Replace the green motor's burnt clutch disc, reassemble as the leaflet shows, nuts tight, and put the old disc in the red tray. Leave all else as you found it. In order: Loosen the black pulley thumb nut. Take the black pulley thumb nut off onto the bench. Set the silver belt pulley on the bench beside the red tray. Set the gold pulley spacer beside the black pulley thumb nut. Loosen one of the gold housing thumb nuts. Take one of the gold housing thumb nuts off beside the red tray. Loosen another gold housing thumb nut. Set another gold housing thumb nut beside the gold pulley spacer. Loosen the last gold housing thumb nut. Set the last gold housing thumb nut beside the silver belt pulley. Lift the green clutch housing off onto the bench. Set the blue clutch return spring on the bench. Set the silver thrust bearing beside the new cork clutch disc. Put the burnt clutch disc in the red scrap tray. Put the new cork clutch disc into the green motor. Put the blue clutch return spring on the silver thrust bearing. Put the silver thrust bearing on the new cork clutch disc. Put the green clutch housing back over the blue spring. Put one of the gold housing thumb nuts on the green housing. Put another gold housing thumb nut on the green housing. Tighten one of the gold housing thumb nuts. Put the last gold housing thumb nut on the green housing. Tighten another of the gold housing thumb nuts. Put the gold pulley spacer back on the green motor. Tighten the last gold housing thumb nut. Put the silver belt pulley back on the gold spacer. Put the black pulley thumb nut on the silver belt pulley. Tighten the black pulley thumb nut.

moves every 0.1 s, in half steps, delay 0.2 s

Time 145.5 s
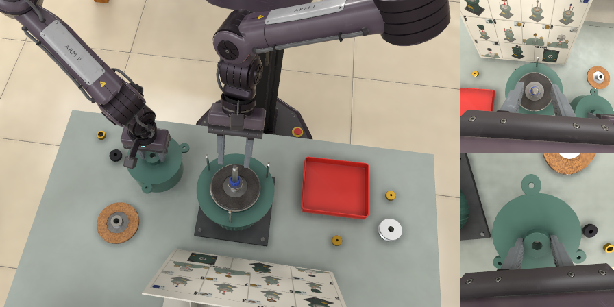C565 R446769374500600500401500515043e399653408 L500719346493586450401500515045e564619364

R506492501 L506500501
R507492500 L508500502
R507492500 L506498501
hold
hold
R501496503 L502502504
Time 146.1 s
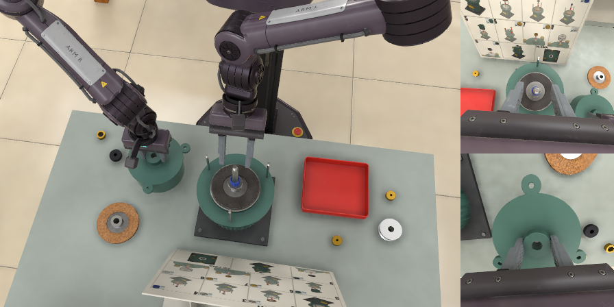C565 R447769373500600500401500515043e399653408 L501719346493586450401500515045e565619364

R501506503 L502522504
R502516501 L503546502
R502520501 L503560502
R502524501499500502517 L503566502
R502514501 L502568504
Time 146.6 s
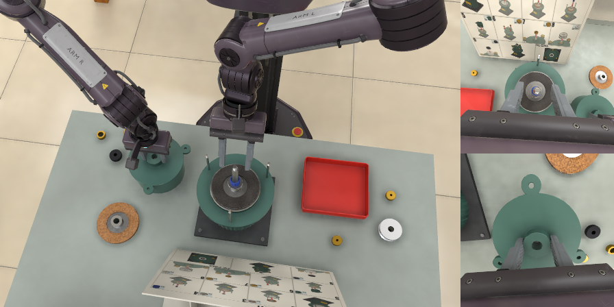C565 R446772373500600500401500515043e400655407 L501726346493586450401500515045e562624362

R502502504 L502566504
L503558502e487534495
L502548504502502501466
L502528504
L503512502500500500500
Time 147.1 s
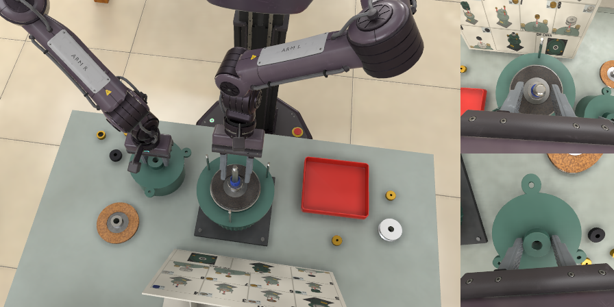C565 R447775373500600500401500515060e401656406 L501746346493587451401500515045e558635360

hold
hold
hold
hold
hold
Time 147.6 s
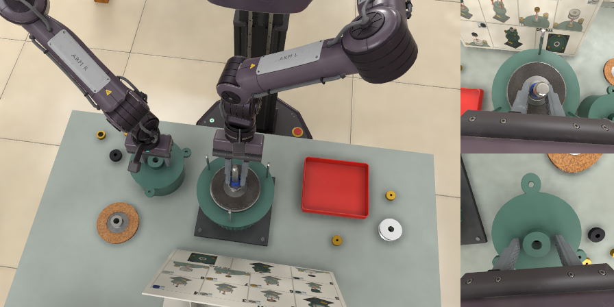C565 R446775373500600500401500515060e401657406 L501747346493587451401500515023e557636360

hold
hold
hold
R501498503
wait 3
R502498501 L503466502
L503434502
L503418502
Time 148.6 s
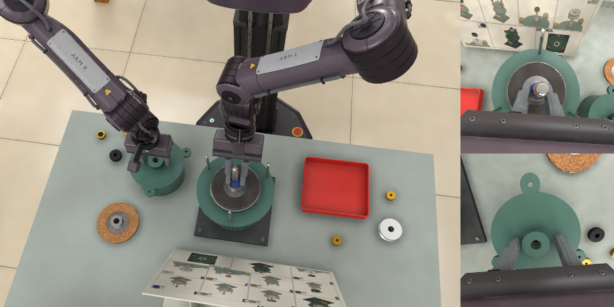C565 R446776373500600500401500515060e401657406 L501747346493587451401500515023e558635360

R502492504 L503414502
R503460502 L504412500e522444513
R505426499498500499497 L510416499e529446514
R519406491493500500500 L537440485500506500500e566462511
R536402486487500502500 L568468468500514500500e601480510
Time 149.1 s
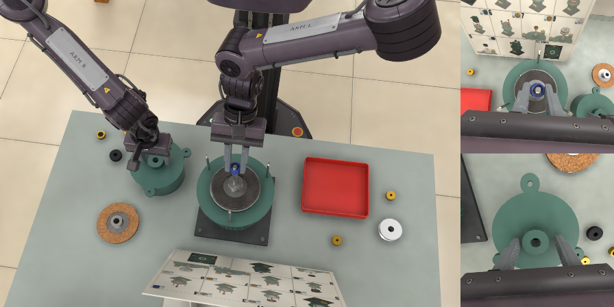C565 R447767373500600499401500515060e399652408 L502722346493587451401500515023e565620363

R547400479484500504500 L586488456499518502500e623494516
R552402475482500503500 L593502452499518502500e627506524
R553404473482500503500 L588524457502520501500e621526527
R555406474481500505500 L578542462500522500500e617560527
R564416470479500504500 L562566469498522499500e602594523
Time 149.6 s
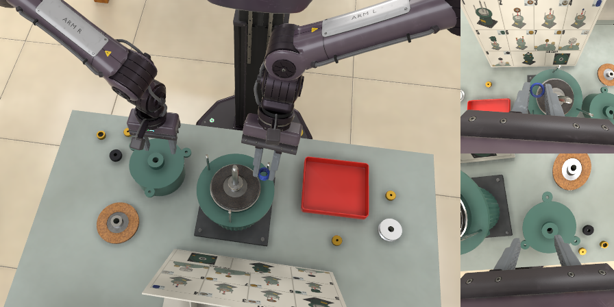C565 R459740367498599483401500515057e399641407 L523720334485587453405500531023e597620368

R576426466479500504500 L551584477498520499500e577600522
R584440459479500504500e579446437 L541594482500520500500e552586519
R590454458477500503500e595444437 L531596486499520502500e534574518
R597470457477500503500e612448440 L526598487499520502500e521574515
R597482457480500502500e615468447 L525600489499520502500e508564507
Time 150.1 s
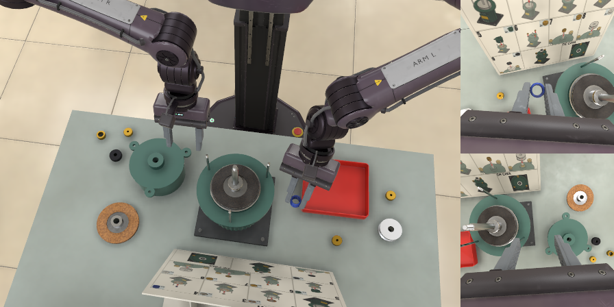C565 R480721356494593464401500515057e417628392 L536743327476587457413500549023e616643374

R588490461483500502500e600492459 L525598489500518500500e498558503
R572496468486500501500e583504470 L523598488498518499500e493558500
R541498482 L522598490497520501500
R511498497496498500500 L519596491499520502500e479556497
L513586494500514500500e476558497
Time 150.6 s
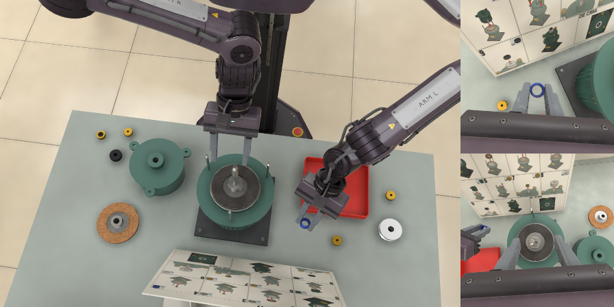C565 R501719346492587451401500515057e442624382 L544769324470587461421500562023e617659376

R495498504500500500500 L508572498500510500500
L503540499
L499512502
hold
hold
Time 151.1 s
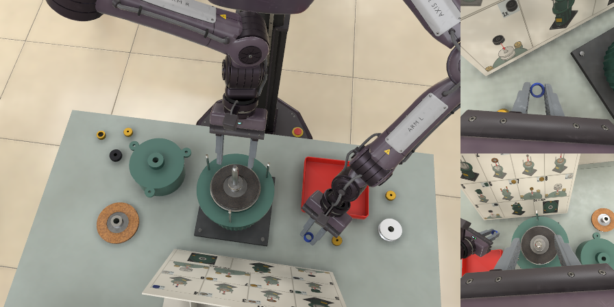C565 R501719346492587451401500515057e442624382 L547787322465587464428500569023e612669375

hold
hold
R496500502 L497498501
R494500503 L495498501
L494498503
hold
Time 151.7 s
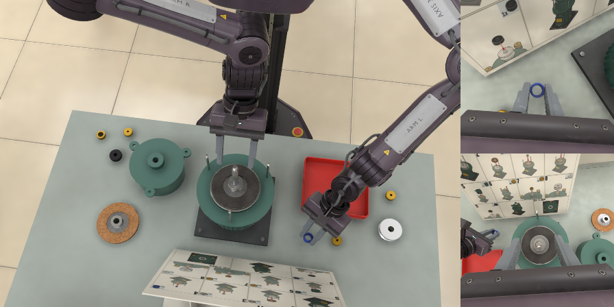C565 R500719346492587451401500515057e441624382 L547787322465587464428500569023e612669375

hold
hold
R498524503 L499510502
R498552503 L497522501
R499568502 L497526501
R497572501 L499522502498500499516
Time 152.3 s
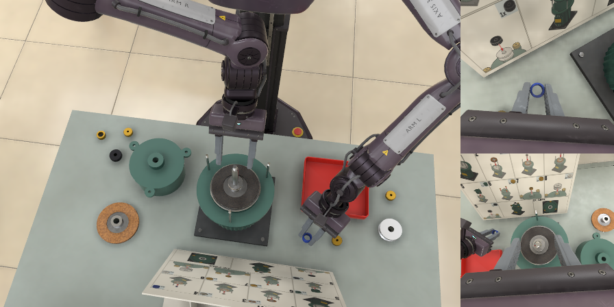C565 R500725346492587451401500515057e442627381 L546790322465587464428500569023e610671375

R498574503 L499514502
R498572503 L499504502
R498564503e514540492
R500554504498500499466e515530495
R500532504
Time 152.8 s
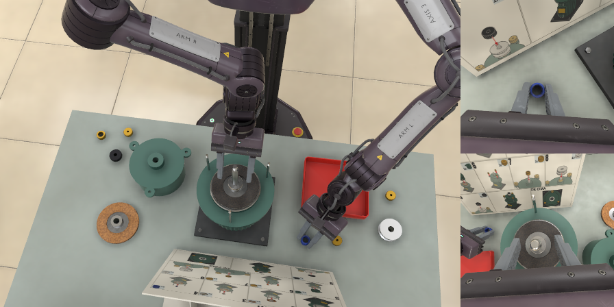C565 R500745346492587451401499515057e446640378 L546793322465587464428500569039e609673375

hold
R497500501
L498498503
hold
hold
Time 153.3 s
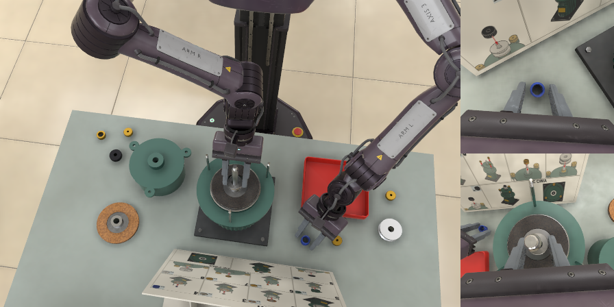C565 R500750346492586450401500515035e447642378 L546793322465587464428500569039e608673375

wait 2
R498468503 L499462502
R498436503 L496424502500498500514
R498420503 L490402506500492500500
R498416503 L480396514500488500500
R498414503 L473394514500484500500
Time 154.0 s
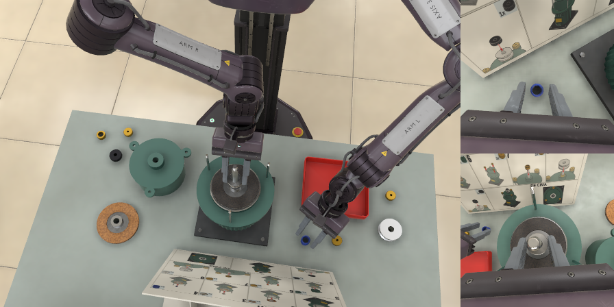C565 R500738346492586450401500515035e444636379 L546780322466587463426500567039e615665376

R495416501e484448516 L468396516500482500500
R474430505502496501500 L468396516501480498500e505462496
R452446511500494500500 L468396516501480498500e499460490
R425470514500490500500 L464398518500480500500e493468489
R407490517500486500500 L460402521500480500500e483470481
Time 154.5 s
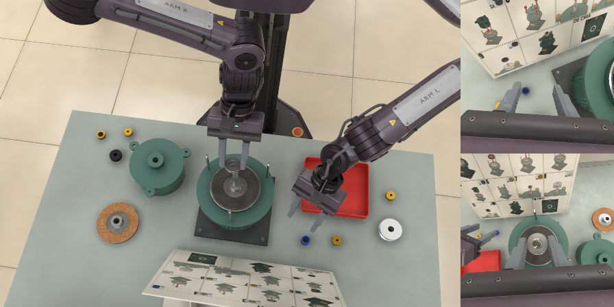C565 R497720347493587450401500513035e435623385 L539754326472587458417500555053e620654377

R398502519500486500500 L451406524500478500500e465468465
R397508521500486500500 L442412528501476498500
R402518521500486500500 L432426537501476498500
R406530519500486500500 L422438542500476500500e393468442
R414544517500484500500e409570607 L413454546500476500500e366450444
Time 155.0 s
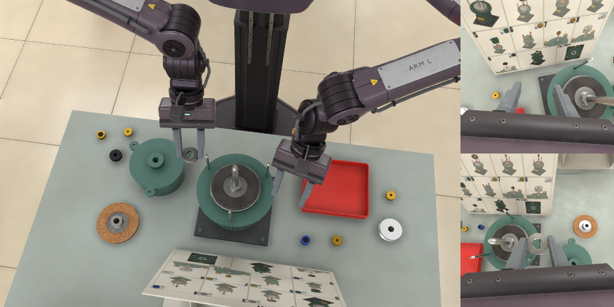C565 R471719351500587450400500500035e404625405 L526729332481586453407500537053e608646368

R418554517500484500500e422586612 L409468549501478498500e349432458
R421564516500486500500e445578605 L414482547501480498500e353430478
R426570515498486499500e466558589 L430492540501482498500e373446495
R434572514498484499500e481544572 L462496524500490500500e427474501
R439572513499484502500e489534554 L494498510e478494501
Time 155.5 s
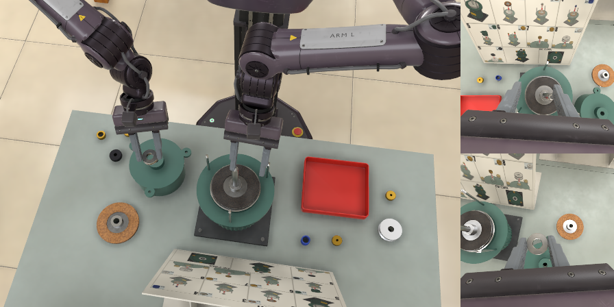C565 R448734355507587451401500487035e387644434 L503719344491587451402500518053e571630360

R442574512499486502500e494526538
R439574513500486500500e498522527
R436574514500484500500
R434574514500486500500
R433574516500486500500
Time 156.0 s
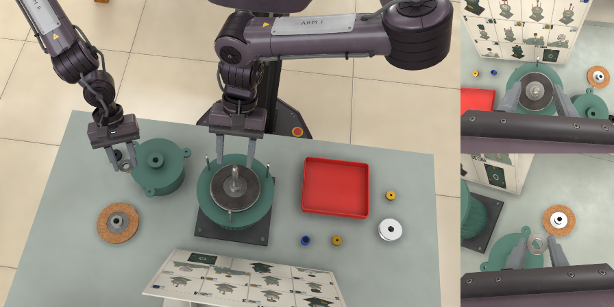C565 R429755359514587452404500473035e385651444 L501719346492587450401500515053e569629360

R435574515497486501500e504526489
R436574514499486502500
R439572513500486500500
R454568508500490500500
R469562510499494502500 L502500501
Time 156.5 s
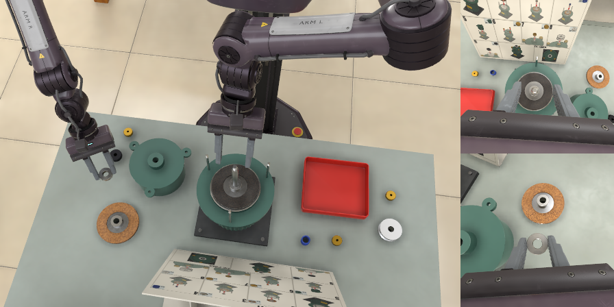C565 R411776362520587454408500460035e386657440 L500719346492587450401500515053e569629360

R485534505
R498508503
R503496502500500500500
R503496502
hold
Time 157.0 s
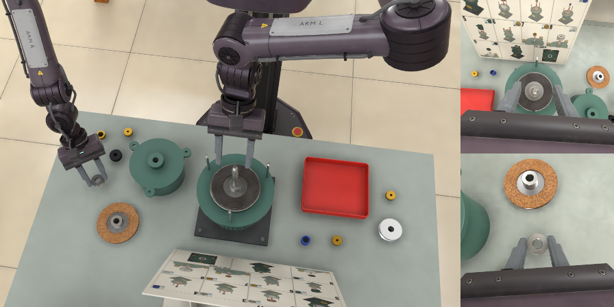C565 R405787364522586455410500456035e388662436 L500719346492587450401500515053e569629360

hold
hold
R504498500 L503498502
R507496500 L506498501
L507500500
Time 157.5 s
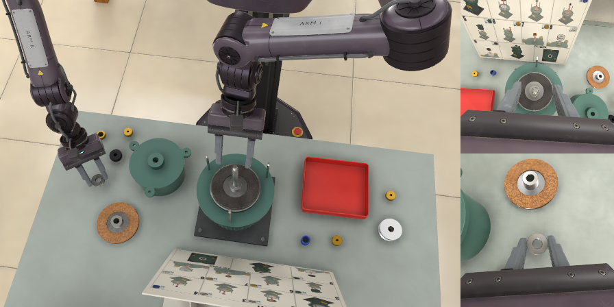C565 R405787364522586455410500456035e388662436 L500719346492587450401500515053e569629360

hold
hold
R501500503 L502502504
R501510503 L502528504e483496502
R502522501 L503556502e472506500
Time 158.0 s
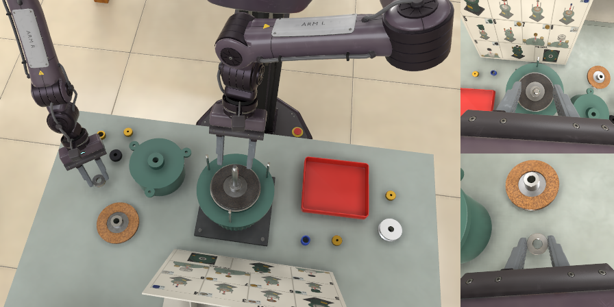C565 R405787363522586455410500456035e388662436 L500721346492587451401500515053e569629360

R502526501 L502572501e475530495
R503522502500500500516 L503582502e479550492
R502512501 L503582502e481554493
R503506502 L502580504e481550496
R501500503 L502572504
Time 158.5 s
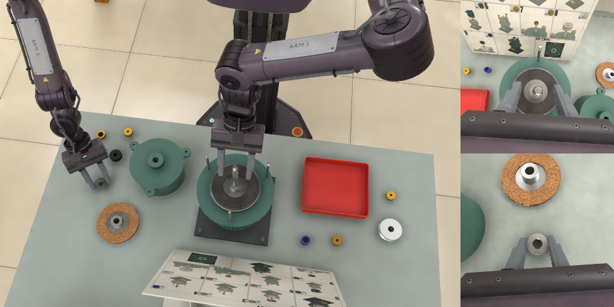C565 R405793363522586455410500456035e390666433 L501740346493587450401500515053e563637359

L502562504500500500466
L502536504
L503512502
hold
hold
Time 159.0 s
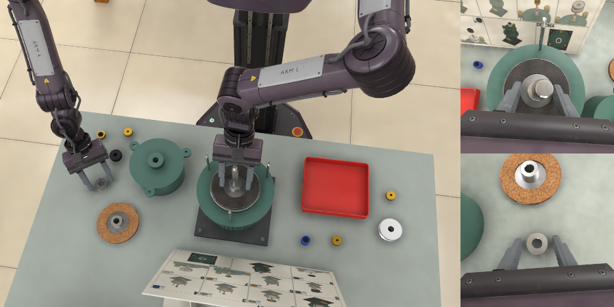C565 R405793363522586455410500456051e390666433 L501753346493587451401501515053e560646359

hold
hold
R502498501
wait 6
R505462496500498500500 L502464504
R512430484500496500506 L502432504
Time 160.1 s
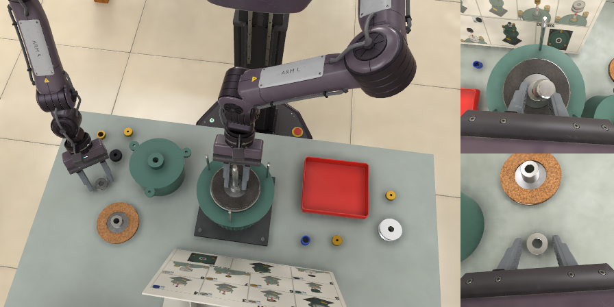C565 R405793363522586455410500456051e390666433 L501753346493587451401500515031e561646359

R527434453499488502500 L503414502
R543458428500478500500 L503410502e516444505
R551468409500474500500e526500425 L503408502e514444508
R549474408502476501500 L503410502e516446509
R544484421502480501500 L511410504500500500500e519434516
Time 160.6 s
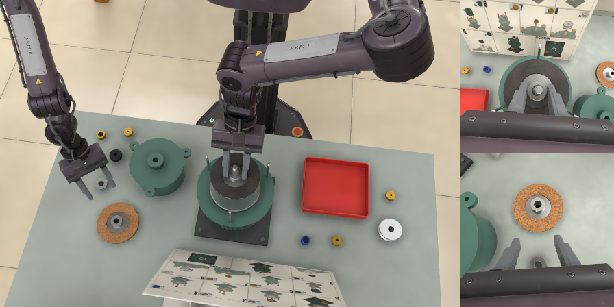C565 R413780348529586458417500444057e390661427 L500732346492587451401500515031e565632360

R536496442500484500500 L525418508500502500500e527426521
R519500472 L557450513498510499500e567454516
L590486516498516499500e605484515
R502498504 L604518520500518500500e625520516
L603534519502518501500
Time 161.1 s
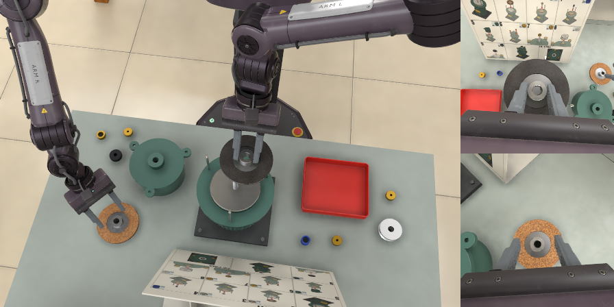C565 R420779335533587463425501434057e396662415 L512716348489587451403501522031e581619364

L596550519500518500500
L589556518500518500500
L587558518500518500500e637568578
R501498503 L588558519500518500500e635570605
L590558520500518500500
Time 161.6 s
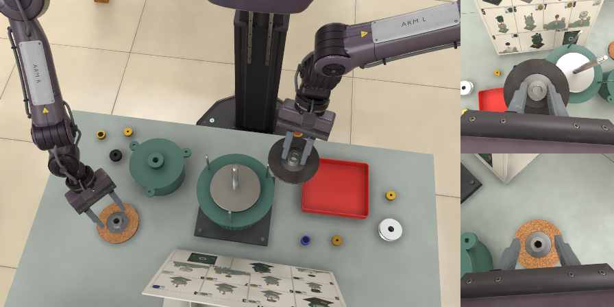C565 R420779335533587462424500434057e396663415 L538730352481587454408500539031e618633377

L589558518499518502500e600564645
L588560517499518502500e574560646
L585564517498520499500e545540621
L573576515498520499500e516518563
L554588511499520497500e499510506
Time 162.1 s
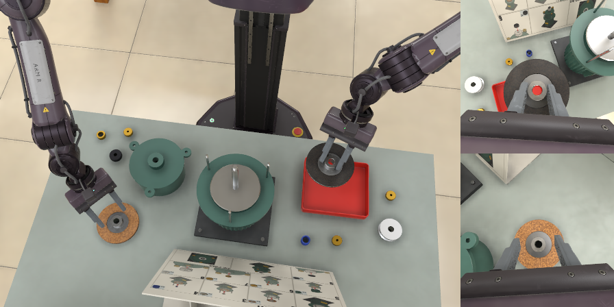C565 R420778335533587462424500434057e396663415 L562747357473587458416499554031e643649413

Re503504495 L531598507499522497500e487522462
L511602504500520500500e479538446
L501600505500514500500e475548444
L498584508500510500500e473550452
L497542505
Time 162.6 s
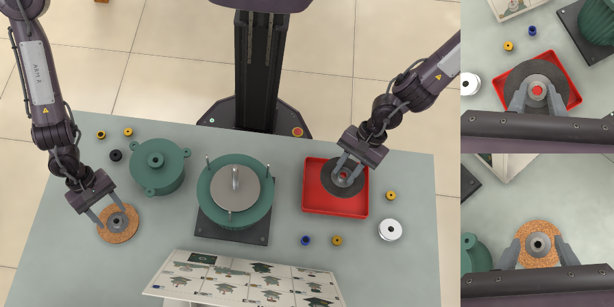C565 R420779334533587462424500434057e397663414 L570774358467587463426500567031e640656406

L498510503
hold
hold
hold
hold
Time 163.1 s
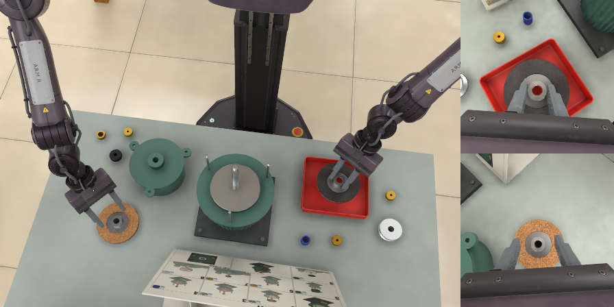C565 R420779335533587462424500434057e396663415 L570780358466587464428500569031e638660403

L500498500499500502500
R498498503 L499498502
L499498502
hold
hold
hold
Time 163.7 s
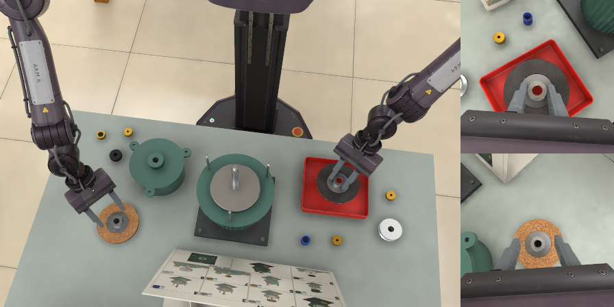C565 R420779335533587462424500434057e396663415 L570780358465587464428500569031e638660403

R502524501 L499518502
R503548502 L499538502
R502556504 L499546502
R501548503499500502462 L499542502500500500515
R501528503 L501526503
R501508503 L502508504
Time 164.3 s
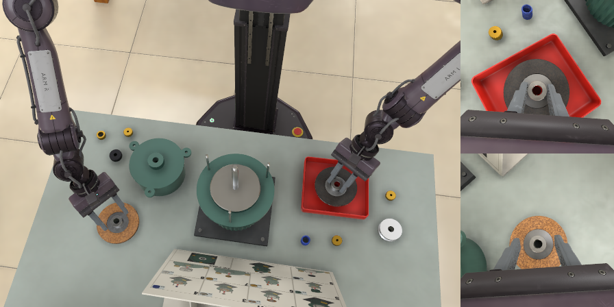C565 R420789335533587463425500434057e401670411 L569788358465587464428500569031e634666398

hold
hold
hold
hold
hold
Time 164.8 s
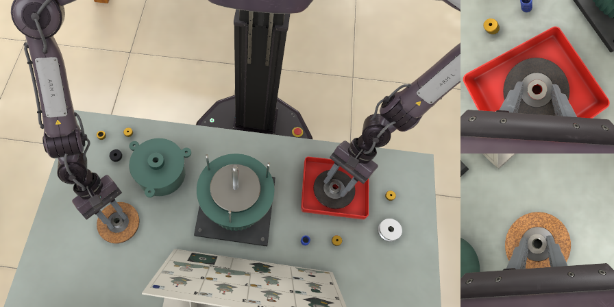C565 R420791335532587462425500434030e402671411 L569790358465587464428500569046e633667397

R502464501 L498464499
R506428501498502499500 L492432490500500500503
R519406504498508499500 L474442461
R533402508501514498500 L454470431
R541402505501518498500 L445486412
R545406503500520500500 L444492407e451518434
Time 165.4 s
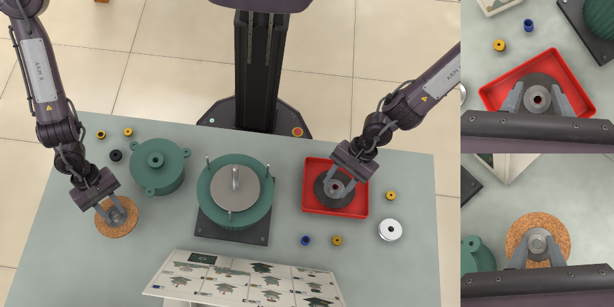C565 R424773336530587460421500439030e394660418 L564780350465586464428500569046e634663397

R545406506500522500500 L443494408e444514433
R546404508500520500500 L446496415
R546404508500520500500 L454502429
R546406508500522500500 L464510446
R549406508498522499500e499470497 L482508471
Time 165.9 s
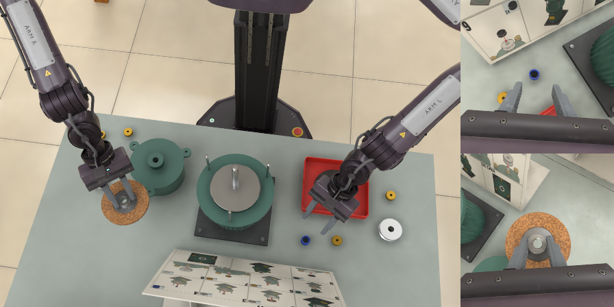C565 R436748337522587455410499456030e389650426 L549779325465587464428500569049e620667381

R553408508498520499500
R561414510501522498500 L502498501
R570424511501524498500
R579436512500524500500
R588450512500524500500
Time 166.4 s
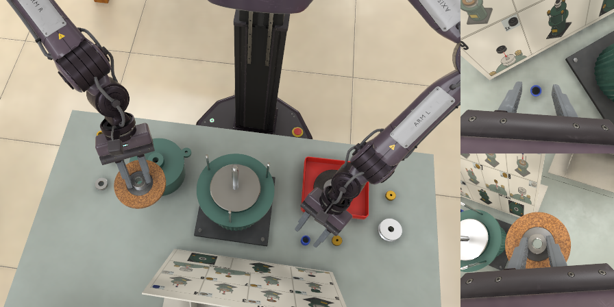C565 R451724339512586451403500476030e390643423 L546780321465587464428500569049e617669379

R596464515500524500500e564472403
R599476517500522500500
R598486518500522500500
R601492518500522500500e610474404
R602498520500522500500e631448415
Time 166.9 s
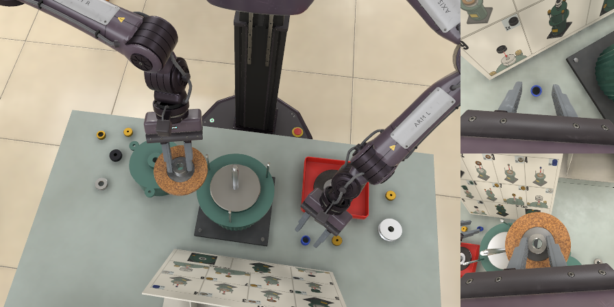C565 R480716343500586450400500500030e408636398 L546781321465587464428500569049e617669379

R597500520500520500500e637436437
R576516517500516500500e618452460
R551528512500512500500e592470478
R524520507e547486491
Re513496498
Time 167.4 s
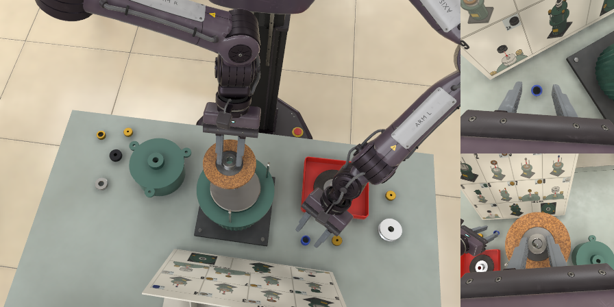C565 R500719346492586450401499515030e441624382 L547781321465587464428500569049e617669379

hold
hold
hold
hold
L502500504
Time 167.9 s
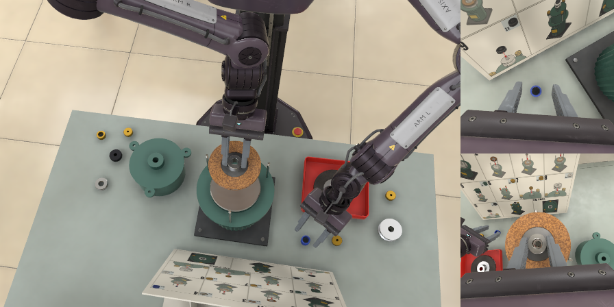C565 R500720346492587451401500515030e443623382 L546780321465587464428500569049e617669379

R500498504
hold
hold
hold
R498508503 L499522502
R498522503 L499546502
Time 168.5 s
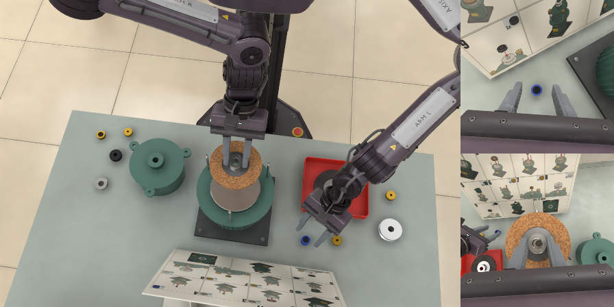C565 R501720346492587451401499515030e443623382 L546781321465587464428500569049e617669379

R497530501 L500554504
R499536502 L499546502498502499461
R498548503 L498528503
R500562504499500497500 L499510502500500500500
R501566503
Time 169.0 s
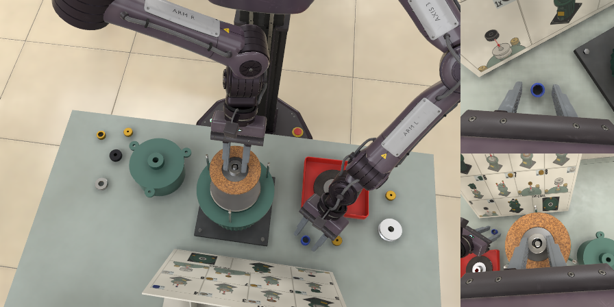C565 R501732346492587451401499515029e445629380 L546793321465587464428500570042e611676378

R501568503e515542490
R501568503e517542491 L500498504
R501564503e516540493
R501546503
R501528503
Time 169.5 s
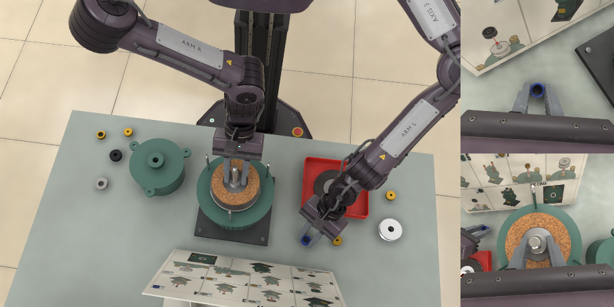C565 R501751346492587451401500515029e448641378 L546793322465587464428500570023e611676378

R500512504 L499498502
hold
hold
hold
hold
L497498501
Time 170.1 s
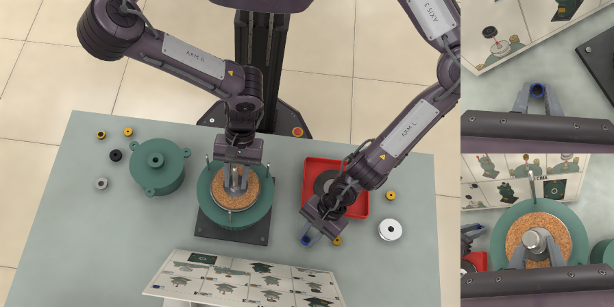C565 R501753346492586450401500515029e449644377 L546793321465587464428500570023e611676378

L496498502
L496498502
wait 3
R499500502503500499517 L501464503500498500500
R499498502 L502432504500496500500
L511414504500492500500
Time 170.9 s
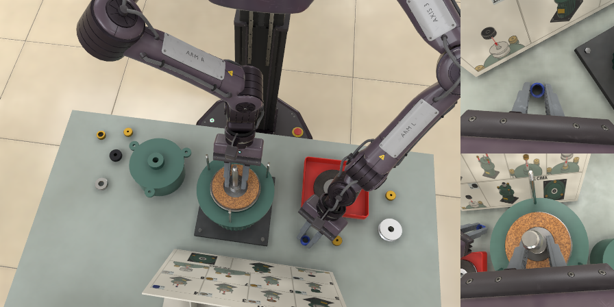C565 R501753346492586450401500515029e449643377 L546793322465587464428500569023e612675378

R499492502 L520408509500484500500
R501464503500500500500 L528406512500478500500e546450525
R498432503 L531408514500478500500
R495412504 L531408514500476500500
R496400502 L531406514500476500500
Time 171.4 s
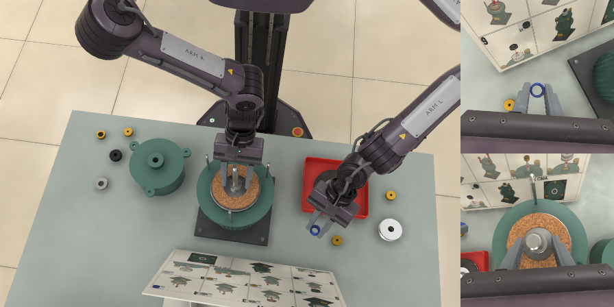C565 R501748346493586450401500515046e448639378 L552768323470586459419500559023e626661385

R499396502 L534406513500476500500
R492402502500500500515e479438520 L534408513501474498500
R461428507500496500500 L534408513501474498500
R429460514500490500500 L532408512500476500500
R409490516500486500500 L530408513500476500500
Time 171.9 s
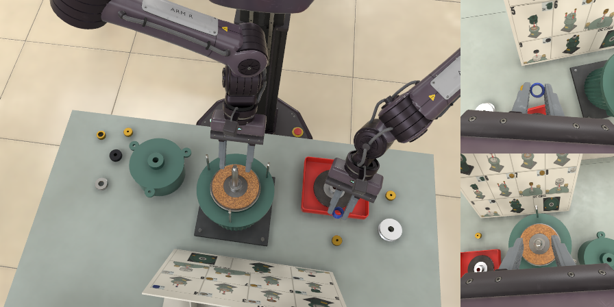C565 R500721346493586450401500514046e438623383 L561743327481586454408500538023e636652396

R402512517500486500500 L530410513501476498500
R407532517500484500500 L528422512501478498500
R414548517500484500500 L524438510500482500500
R420556518500484500500e404558573 L515464506500490500500
R421558516500484500500e401586590
